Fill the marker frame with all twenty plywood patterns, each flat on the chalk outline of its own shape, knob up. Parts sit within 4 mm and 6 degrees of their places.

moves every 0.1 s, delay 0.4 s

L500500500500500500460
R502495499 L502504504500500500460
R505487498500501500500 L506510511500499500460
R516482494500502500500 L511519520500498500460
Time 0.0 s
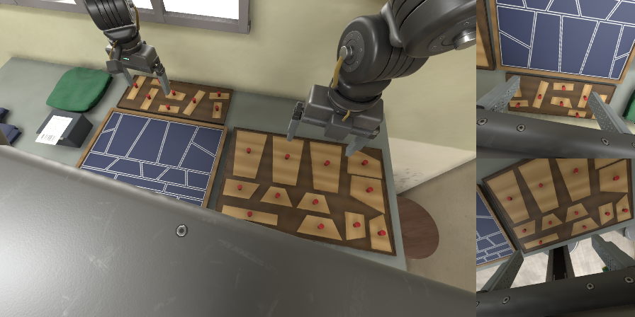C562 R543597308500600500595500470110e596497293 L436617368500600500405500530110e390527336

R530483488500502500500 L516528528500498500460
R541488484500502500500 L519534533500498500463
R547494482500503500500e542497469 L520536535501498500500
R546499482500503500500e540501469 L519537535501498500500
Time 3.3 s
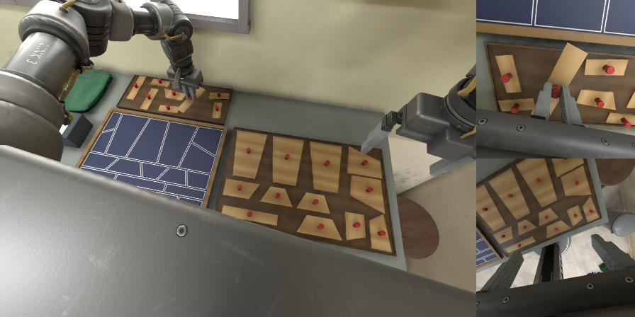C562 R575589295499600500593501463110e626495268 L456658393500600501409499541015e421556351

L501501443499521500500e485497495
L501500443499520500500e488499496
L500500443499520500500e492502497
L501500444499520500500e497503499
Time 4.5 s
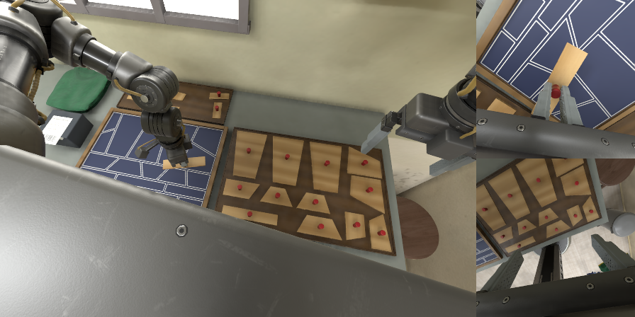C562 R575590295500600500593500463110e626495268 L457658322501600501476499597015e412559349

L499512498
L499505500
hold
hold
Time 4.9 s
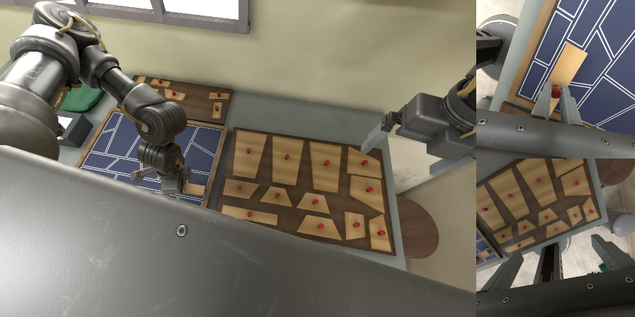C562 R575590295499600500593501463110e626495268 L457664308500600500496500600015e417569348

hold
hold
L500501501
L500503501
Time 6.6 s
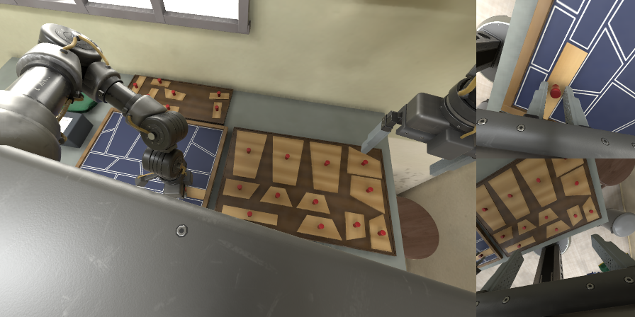C562 R575589295500600500593501463110e626495268 L457670308500600500497500600026e415575346

L547486497
L553494497500499501500e569491507
L553498497
L553499497
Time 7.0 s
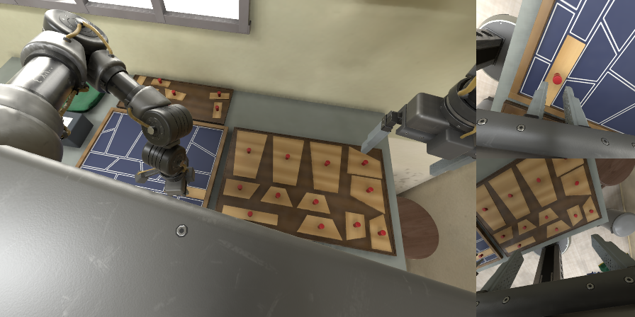C562 R575589295500600500593500463110e626495268 L462662308501600500497500600026e421571349

L553500497
L552500497500499500500
L553500497
L554500497
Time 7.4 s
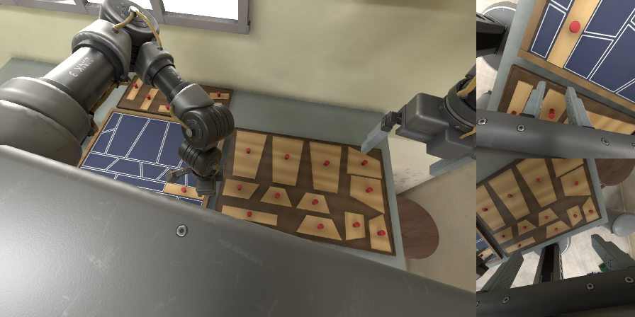C562 R575590295500600500593501463110e626495268 L483660307500600500496500600033e447567351

L553500497e540498486
L553500497500499499500e540496484
L550503498
L545507498
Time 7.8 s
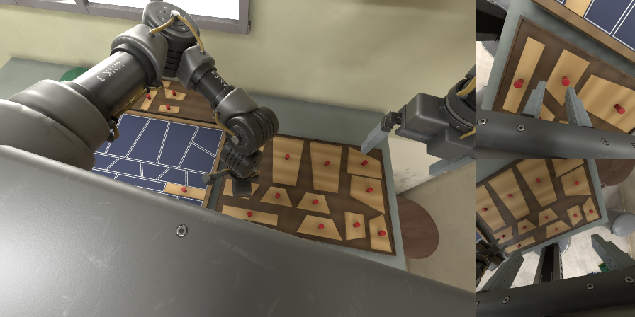C562 R575590295500600500593500463110e626495268 L509660305499600500495500600033e472567346

L531512498
L516513499
L505510500
hold
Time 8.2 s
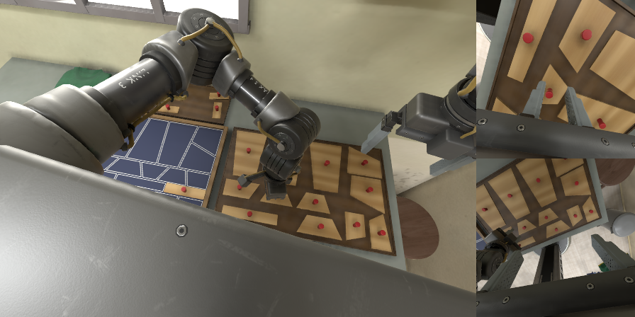C562 R575589295500600500593500463110e626495268 L527661304500600500494500600033e484566341

hold
hold
L500507500
L500515499500500500494
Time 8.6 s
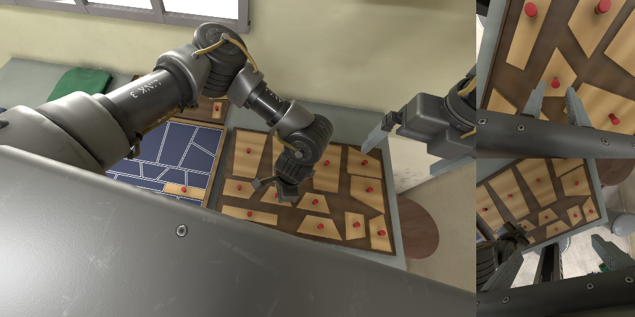C562 R575589295500600500593500463110e626495268 L534665304500600500494500600033e491570336

L499518499
L499515499500500500477
L499508500
hold
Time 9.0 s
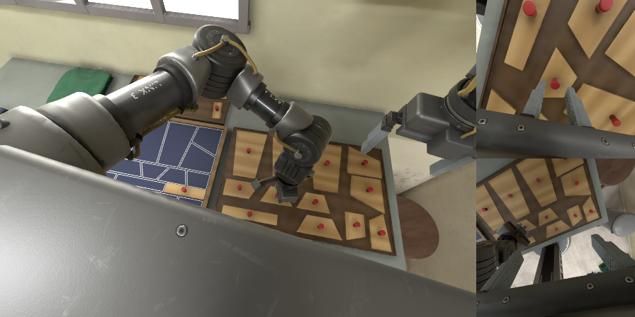C562 R575589295499600500593501463110e626495268 L534668304500600500494500600032e490572336

hold
L500490500500500500494
L498479500500502500500
L490469502500514500500e496473510
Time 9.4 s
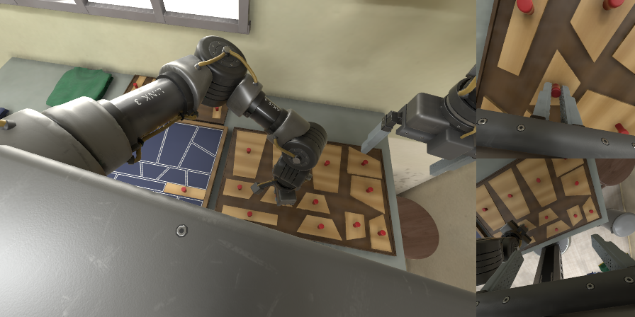C562 R575589295500600500593501463110e626495268 L534672304500600500494500600015e490575335

L480468504500528500500e490467514
L468475507500534500500
L459486509499535501500
L455495510499536501500
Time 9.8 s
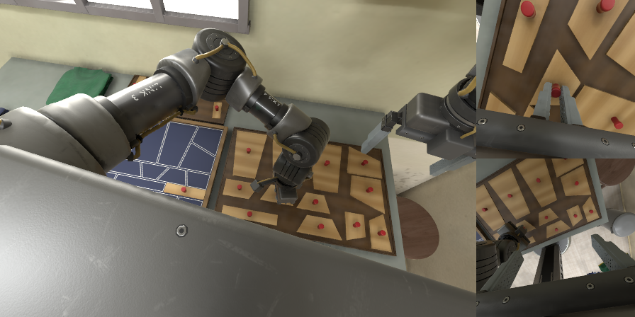C562 R575590295499600500593501463110e626495268 L532664304500600500502500600014e489569337

L455499510500536500500
L454500510500536500500
L454500510500536500500e462491513
L454500510500536500500e461493510
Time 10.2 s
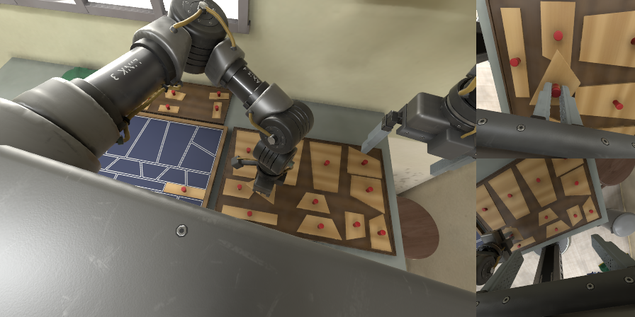C562 R575589295499600500593501463110e626495268 L517657307500600500551500586014e478560345

L454500509500536500500
L454500509500536501500
L455500510500535501500
L455500510500535500500
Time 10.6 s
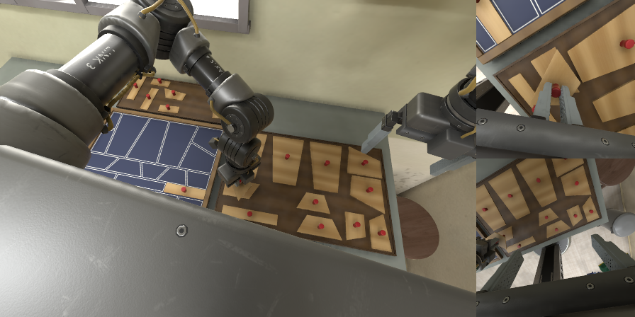C562 R575589295499600500593501463110e626495268 L498657312501600500587499549014e462557351

L454500510500536500500
L454500510500537500500e435506495
L454500510500536500500
L454500510500536500500
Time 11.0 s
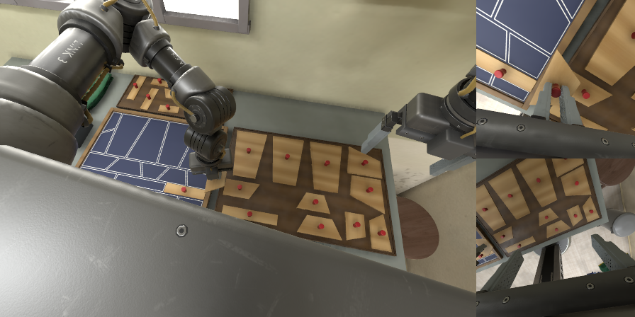C562 R575589295499600500593501463110e626495268 L479657316500600500600500500014e442556353

L455500510500536500500e435502480
L455500509500536500500e436503474
L454500509500537500500e438500470
L454501510500537500500e444496468
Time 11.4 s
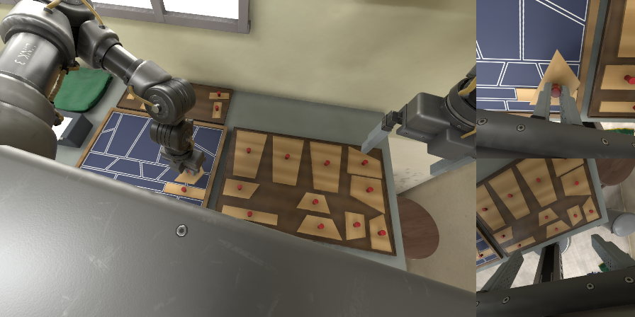C562 R575589295499600500593501463110e626495268 L462657319500600500589500455014e421558351

L455504510500536500500
L460511509501535500500
L468518507501532500500
L481521504500522500500
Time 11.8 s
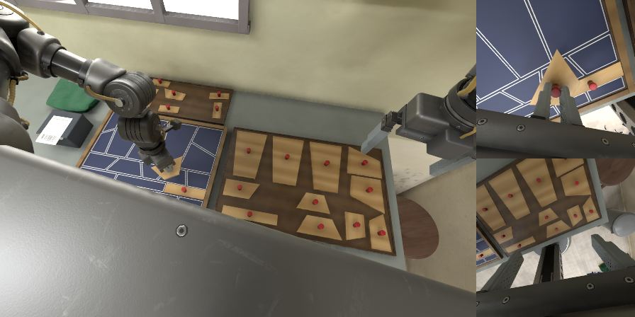C562 R575590295499600500593501463110e626495268 L440658324500600499549499413014e389558338

L492519502500511500500
L499512500500504500500
R501500500 L501504500
hold
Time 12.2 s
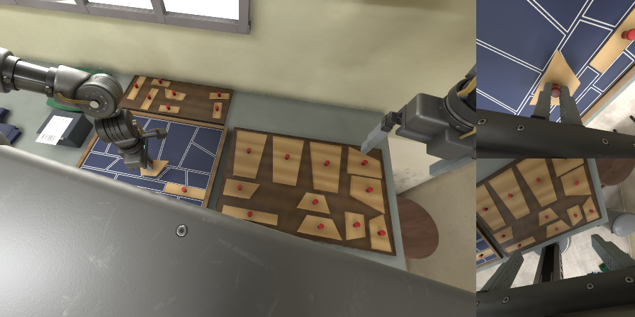C562 R575590295500600500593501463110e626495268 L427664327500600500508500400014e376560328

hold
L500501500
L500503500
L500505500
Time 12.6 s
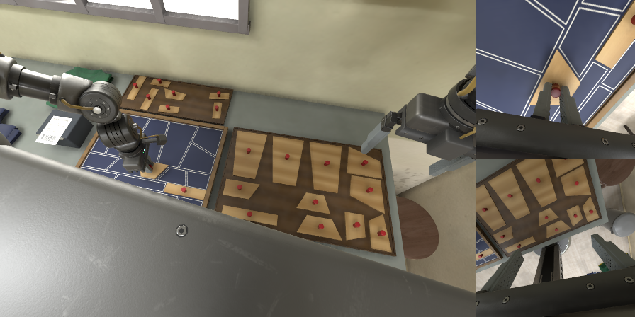C562 R575590295500600500593501463110e626495268 L426667327500600499505499400015e376561327

L500506500
L500504500500501500500
L500503500500501500511
hold
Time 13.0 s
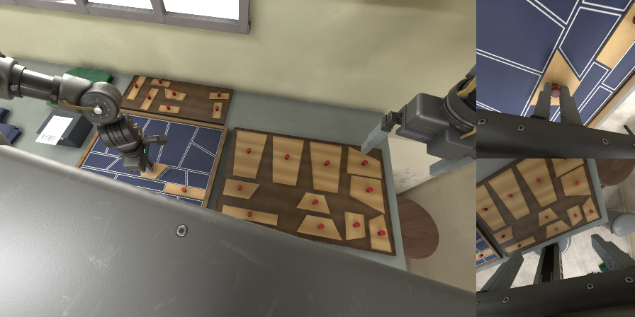C562 R575590295500600500593500463110e626495268 L426669327500600499505499400015e377562327

hold
hold
hold
hold
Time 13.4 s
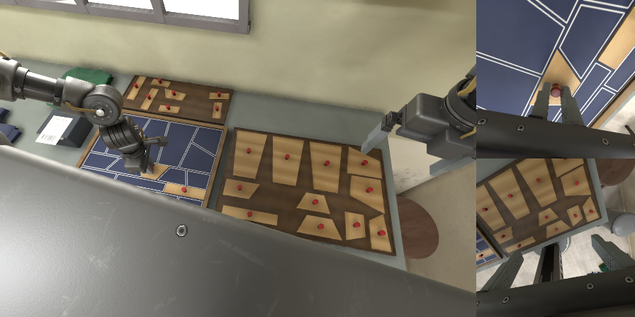C562 R575590295500600500593500463110e626495268 L426670327500600499504499400026e377563328

L500490500
L502480502500500501500
L511476514500500502500
L521479526500499503507
L529486536500499503500
L532494541500500504500
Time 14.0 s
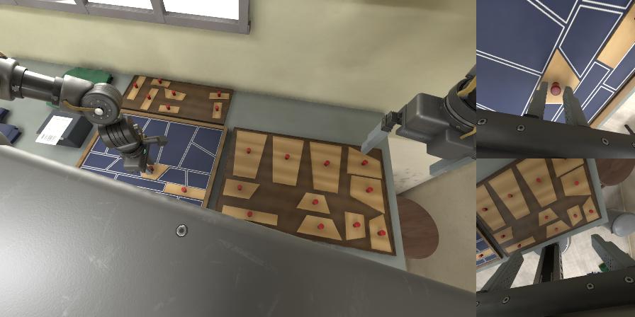C562 R575590295500600500593500463110e626495268 L427666328499600499504500400026e377561327

L533499541500500504500
L532500541500500504500
L532500540500500503500e545498522
L533499541500500503500e547496520
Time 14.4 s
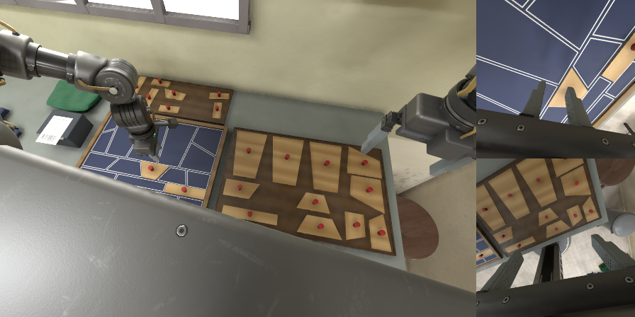C562 R575590295500600500593500463110e626495268 L437660341495600500505500400033e389558338

L533499542500500503500
L533499542500500504500
L532500541501500504500
L532500541501499503500
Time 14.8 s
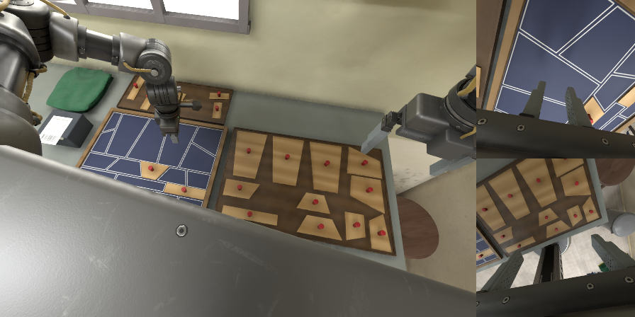C562 R575590295500600500593500463110e626495268 L449660356491600499505499400033e404557346

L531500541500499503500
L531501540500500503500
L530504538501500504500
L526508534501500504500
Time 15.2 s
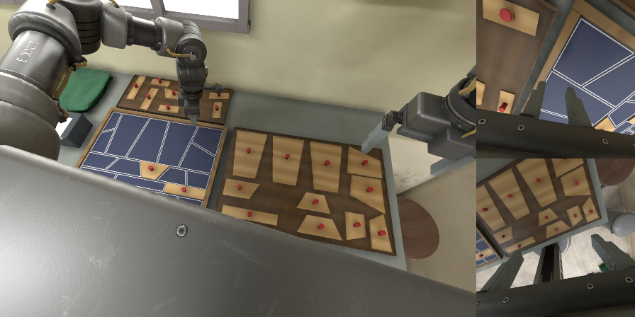C562 R575589295500600500593500463110e626495268 L465660376485599499506499400033e430558352

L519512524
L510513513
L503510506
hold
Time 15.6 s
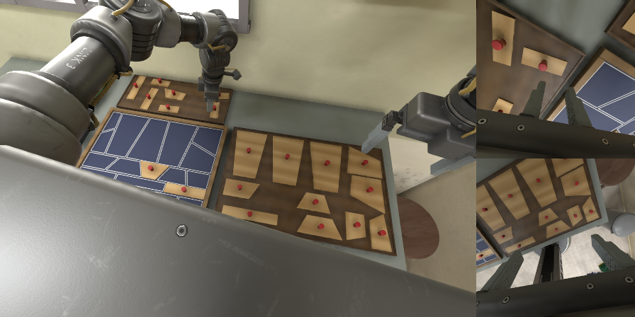C562 R575589295500600500593500463110e626495268 L477661392480598498506499400033e459564350

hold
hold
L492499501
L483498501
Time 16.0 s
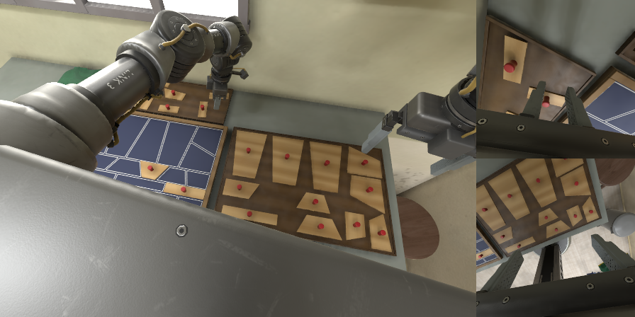C562 R575589295500600500593500463110e626495268 L480665395480598498506499400033e470570346

L472498502
L467499502
L472501502500500500500
L482502501
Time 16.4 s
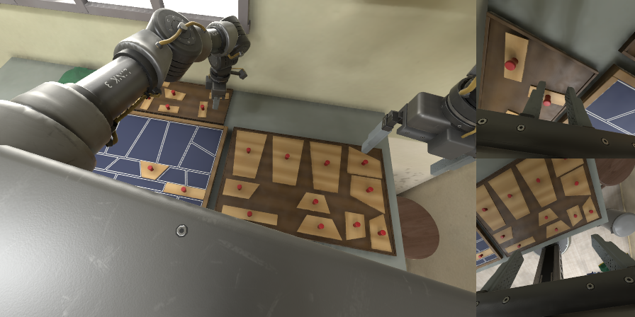C562 R575589295499600500593501463110e625495268 L476665396479598499506500400033e464569348

L492501500
hold
hold
hold
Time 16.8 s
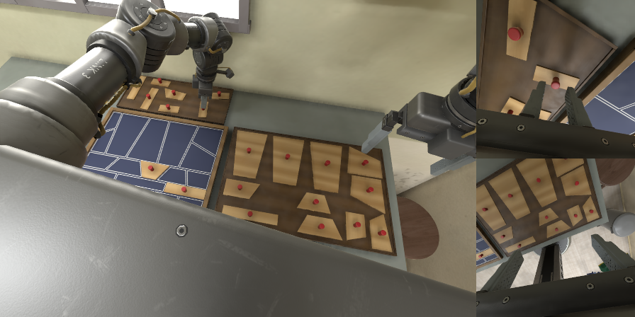C562 R575589295500600500593500463110e627495268 L466665396480598499506500400033e454566351

L500508499
L500515499500500500494
L501518499
L501514500500500500478
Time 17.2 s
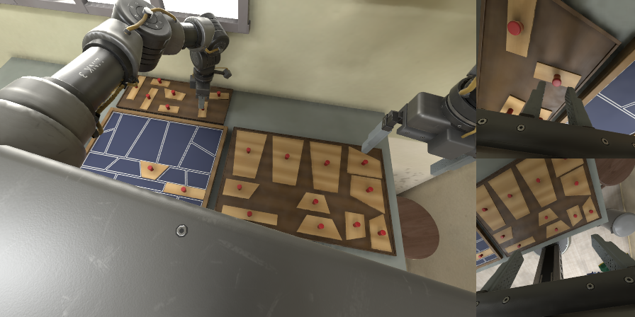C562 R575589295500600500593501463110e626495268 L465665396479598499506500400033e453566351

L500508500
hold
hold
L499502500500500500494
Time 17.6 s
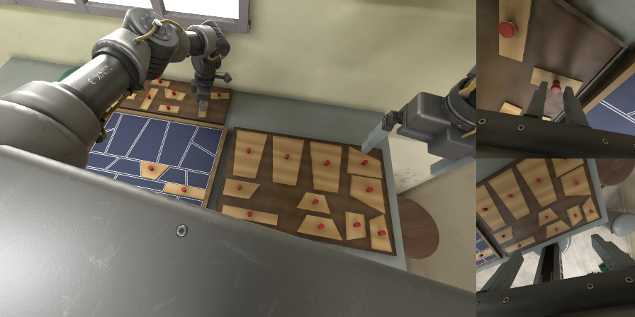C562 R575589295500600500593501463110e626495268 L465671396479598498506500400016e457572349

hold
hold
L500491500
L499480498500499500500
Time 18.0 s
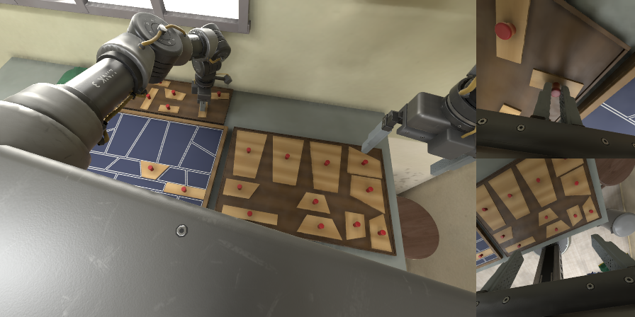C562 R575589295500600500593501463110e626495268 L465671396479598498506500400015e457572349

L499468487500492500500
L498465472500483500500
L499473459500479500500e461473506
L498486449499479500500e466478503
L498496442499478500500e469487501
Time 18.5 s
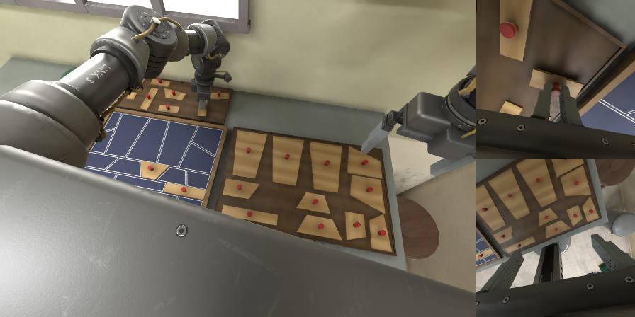C562 R575589295500600500593501463110e626495268 L465668396479598499507500400015e454568350

L498499442499478500500e471495499
L498500442499478500500e476494498
L497500442498478500500e477499497
L498500442498478500500e477505496
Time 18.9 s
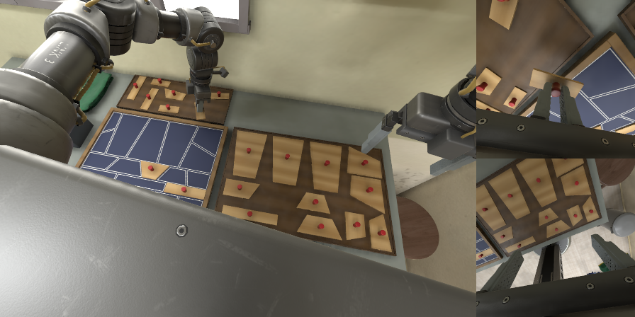C562 R575589295500600500593501463110e626495268 L465657381480598494532501405015e438557353

L498501441499478500500e480508496
L498500443499478500500
L498500443499478500500
L498501442499478500500
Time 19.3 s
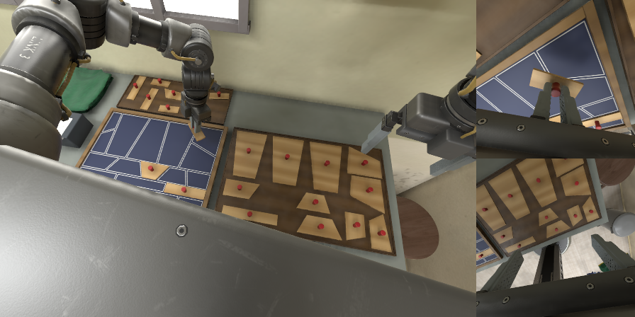C562 R575589295499600500593501463110e626495268 L464657354484598487563500422015e425556352

L498500442499478500500
L498501443499478500500
L498503445499479500500
L499510449499480500500e503523496
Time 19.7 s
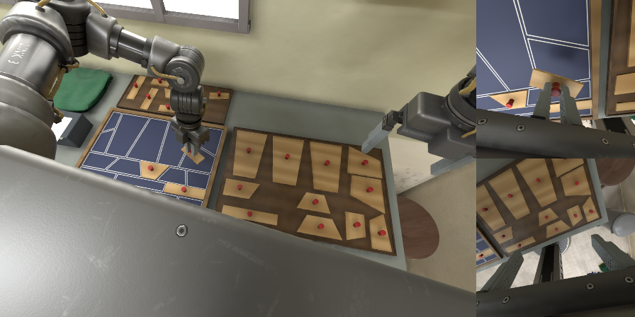C562 R575589295499600500593501463110e626495268 L463657330489598483584500446015e418560350

L499518457499481500500e505527494
L500522474500487500500
L500521490500493500500
L500513499
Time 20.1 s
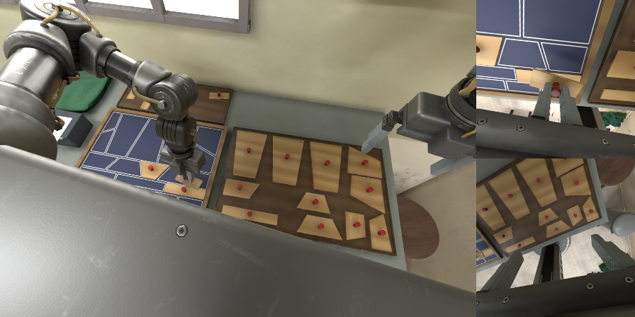C562 R575589295500600500593501463110e626495268 L462658307495598480597500474015e417569349

hold
hold
hold
hold
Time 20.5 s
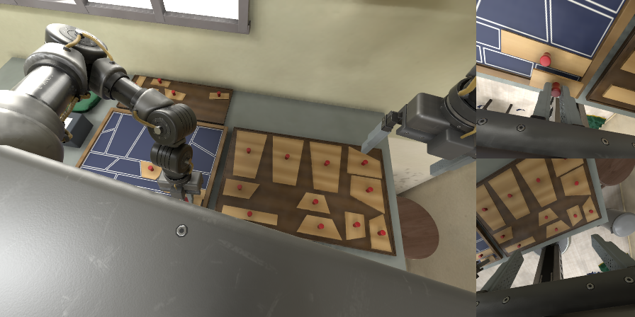C562 R575589295500600500593501463110e626495268 L462666297498598479600500490015e417577346

L500501500
L500503499
L500505499
L500505500
L500504500500500499500
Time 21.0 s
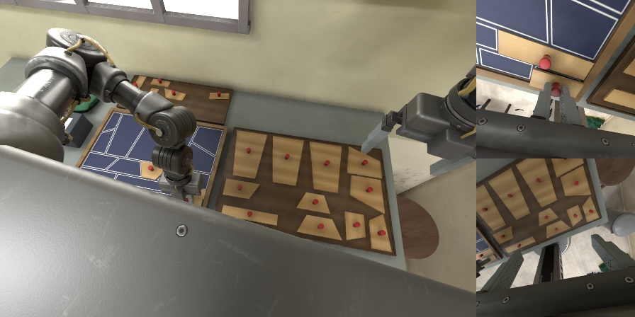C562 R575589295500600500593501463110e626495268 L462667298498598479600500490015e417577346

L500503500500500499511
L499502500
hold
hold
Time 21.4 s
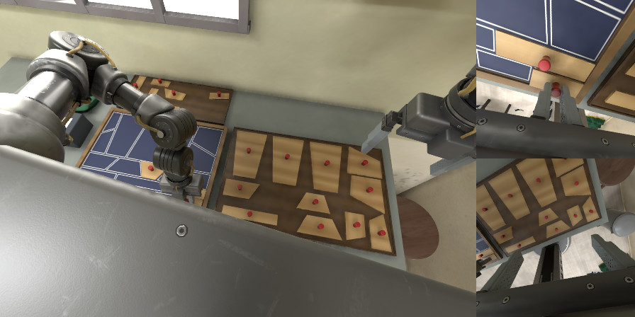C562 R575589295500600500593501463110e626495268 L462669297498598479600500490015e417579345

hold
hold
L501489499
L505478499500499500500
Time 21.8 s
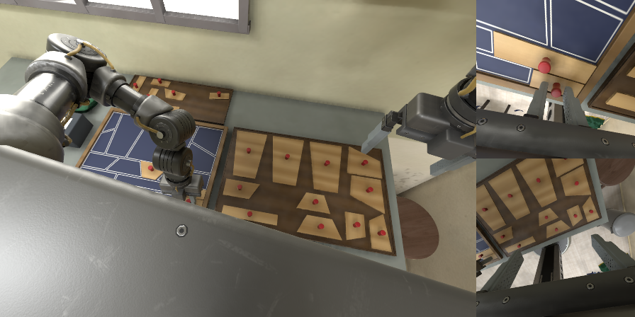C562 R575589295500600500593501463110e626495268 L462670297499598479600499490026e416579345

L523476496500498501500
L542480492500496501507
L554488490500495501500e568495510
L557495489500495500500e568499502
L558500489500495500500
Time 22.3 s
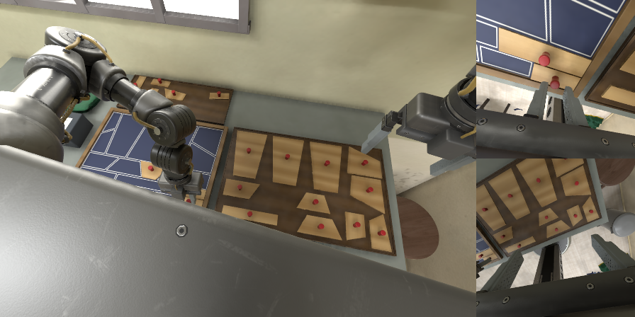C562 R575589295500600500593500463110e627495268 L466663297499598479600499492026e422575348

L556501488500495500500
L554503489500495500500
L550506490500496500500
L536511493500497500500
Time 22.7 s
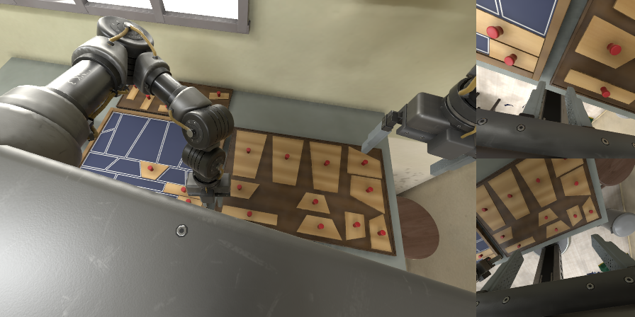C562 R575590295499600500593501463110e625495268 L488660292500598479600500499033e449575349

L520514496
L507510499501499499500
L501504500
hold
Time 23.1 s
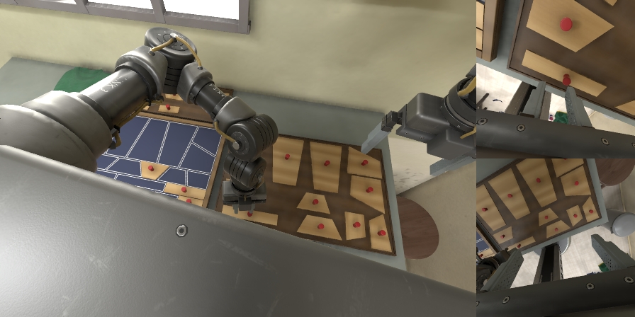C562 R575590295500600500593501463110e626495268 L508663288500598479600501505033e468578345

hold
L500508500
L499515500500500500494
L498517500
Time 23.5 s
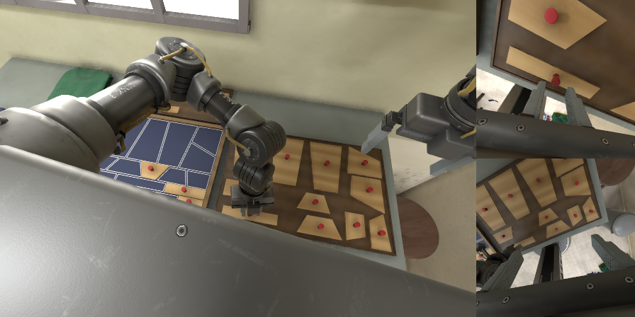C562 R575589295500600500593500463110e626495268 L511665288501598479600500506033e470580343

L498515500500500500476
hold
hold
L501500500
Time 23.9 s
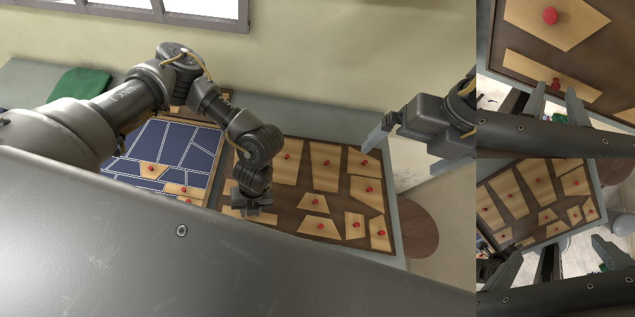C562 R575590295499600500593501463110e626495268 L510670288501598479600500506032e468584342

hold
L501500500500500500494
L500500500
L500498500
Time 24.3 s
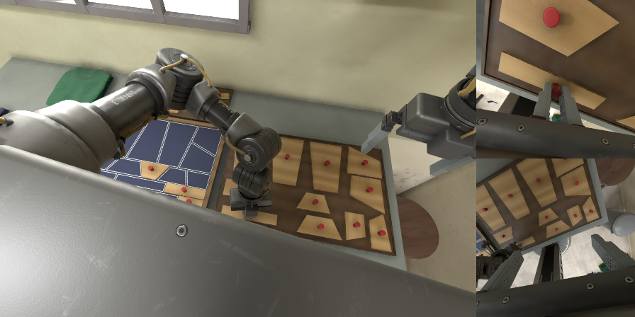C562 R575589295500600500593501463110e626495268 L510672288501598479600500506015e468585342

L500490500e502490504
L498479501
L488469504
L475466507
L460476511
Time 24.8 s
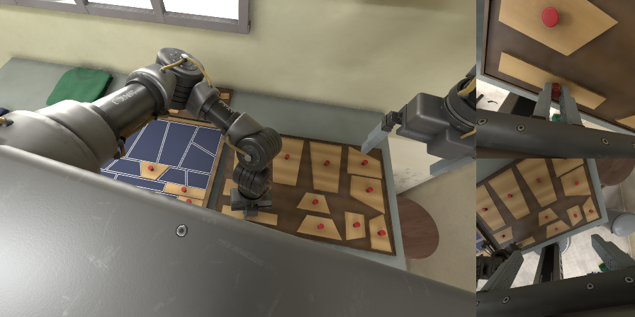C562 R575589295500600500593500463110e626495268 L510670288501598479600500506015e468584342

L451488514
L447497515
L446500516
L446501515e437492502
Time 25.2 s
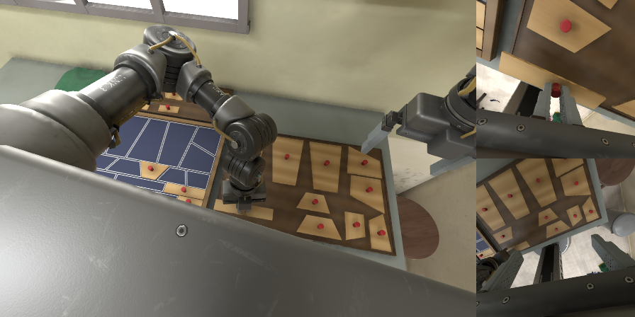C562 R575590295499600500593501463110e626495268 L503659290501598480600500506015e465576346

L446500515
L447499515500501500500
L448500515
L447501515
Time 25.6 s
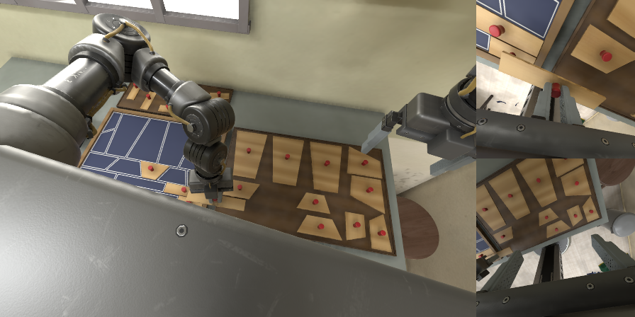C562 R575589295499600500593501463110e626495268 L482658297501598479600500506015e442573350

L446500516
L447500516
L448500515e443483467
L447501515501501501500
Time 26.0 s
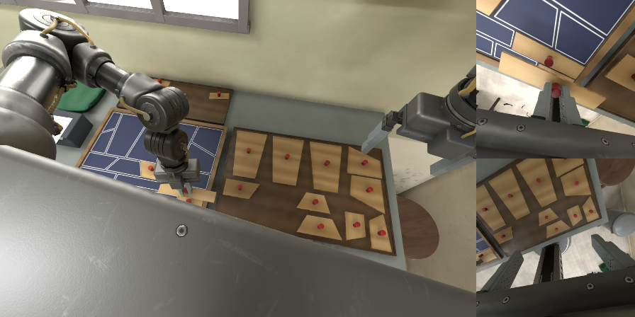C562 R575589295499600500593501463110e626495268 L456657304501598479600500505015e405568345

L448503515
L453510513
L460518511
L476522507
